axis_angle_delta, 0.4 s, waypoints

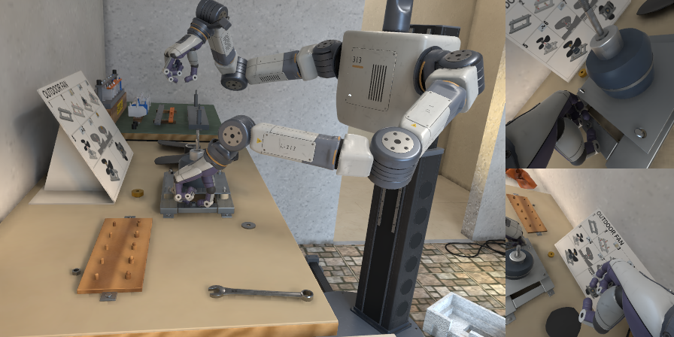R 545 -314 258, 0 0 -100, 100 5 0, 10, tips 17 29 107, 17 65 108, 6 44 74, -10 40 66, -21 39 60. L 643 -28 9, 0 0 -100, -66 75 0, 8, tips 17 -30 106, 18 -63 107, 6 -44 75, -10 -40 66, -22 -39 60. Base. Camera 1068 815 414, -55 -78 -31, -83 56 6

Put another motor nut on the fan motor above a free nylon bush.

right position: 0.0 0.0 0.0; gripper: 1.0; thumb: 0.0 0.0 0.0; index: 0.0 0.0 0.0; middle: 0.0 0.0 -0.1; ring: 0.0 0.0 0.0; little: 0.0 0.0 0.0
left position: 0.0 0.0 -0.1; rotation: 0.35 0.81 0.46 0.1; gripper: 0.2; thumb: 0.0 -0.4 0.1; index: 0.0 0.4 0.0; middle: 0.0 0.0 0.0; ring: 0.0 0.0 0.0; little: 0.0 0.0 0.0
base: 0.0 0.0 0.0
